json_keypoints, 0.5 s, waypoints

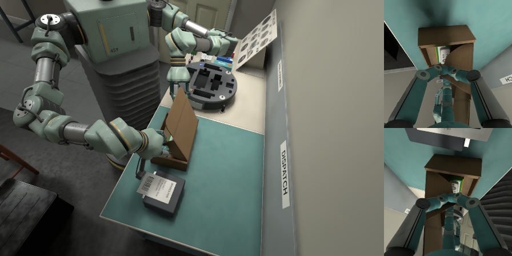R 592 -118 152, -7 57 -82, -99 -15 -2, 2, tips 0 -6 146, 7 2 146, -10 10 148. L 458 52 152, 49 -27 -83, 39 92 -7, 2, tips 0 6 145, 6 -3 145, -11 -8 149. Base. Camera 863 -298 710, -40 45 -80, 63 76 11
{"right": {"points": [600.5, -186.2, 250.5, 602.9, -116.7, 152.1, 581.2, -120.0, 151.7], "thumb": [0.0, -6.0, 146.4], "index": [6.6, 2.4, 145.7], "middle": [-10.2, 9.6, 147.7]}, "left": {"points": [400.1, 84.3, 252.0, 462.6, 61.5, 151.6, 454.1, 41.7, 153.1], "thumb": [0.0, 5.5, 145.5], "index": [6.4, -3.1, 145.3], "middle": [-10.8, -8.4, 148.6]}, "base": [0.0, 0.0, 0.000]}

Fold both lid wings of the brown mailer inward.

{"right": {"points": [612.6, -183.0, 212.1, 614.3, -110.6, 115.9, 594.8, -114.9, 114.4], "thumb": [0.0, 4.5, 140.9], "index": [-6.5, -3.8, 137.8], "middle": [4.2, -2.3, 137.5]}, "left": {"points": [412.1, 94.5, 215.7, 474.3, 69.5, 115.7, 465.3, 51.6, 116.6], "thumb": [0.0, -5.0, 140.6], "index": [-6.0, 3.7, 137.5], "middle": [7.1, 4.1, 137.0]}, "base": [0.0, 0.1, 0.000]}
